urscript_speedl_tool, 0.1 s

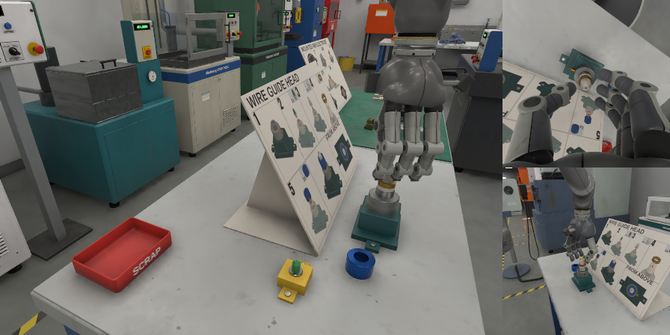R 249 241 494, 0 100 -7, -4 -7 -100, 36, tips 0 -31 176, 30 29 178, 0 29 178, -30 29 178. Base. Camera 1236, 0 46 89, 100 0 0

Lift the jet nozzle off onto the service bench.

speedl(in_tool([0.004, 0.000, 0.043, 0.00, 0.00, 0.00]), a=5)
rq_move(213)
set_thumb([0.000, 0.062, -0.001])
set_index([0.000, -0.061, 0.000])
set_middle([0.000, -0.061, 0.000])
set_ring([0.000, -0.056, 0.000])
set_base([0.000, 0.000, 0.00])
